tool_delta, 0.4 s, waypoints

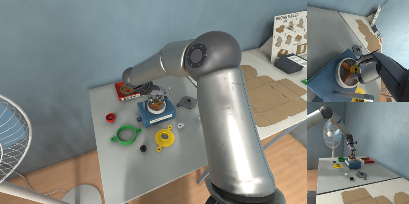R 13 483 444, 0 100 1, 91 0 41, 16, tips 7 25 104, 22 52 105, 5 55 105, -8 36 47. Base. Head -22 48. Camera 581, 0 74 67, 100 0 0

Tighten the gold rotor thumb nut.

R498501500500500509484t517549461i494473484m499473484r500500500 B500500500 E501500
